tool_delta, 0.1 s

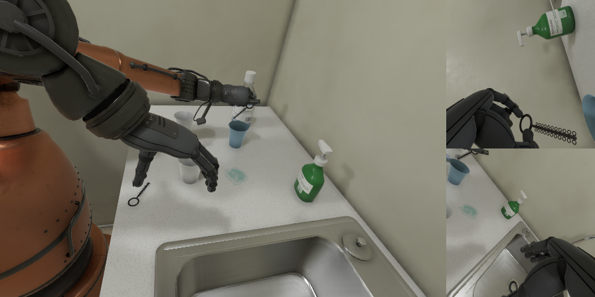R -43 227 212, 0 100 0, 98 0 22, 81, tips 13 -10 103, 18 89 104, 3 90 105, -11 90 102. L 122 280 603, 63 47 62, -78 42 47, 12, tips 14 -21 91, 15 -55 92, 5 -37 54, -8 -35 48. Camera 443, 8 61 79, 99 -12 0

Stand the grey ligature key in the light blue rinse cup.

R500500500 L508505504501489496488t500499498i501506498m500500500r500500500
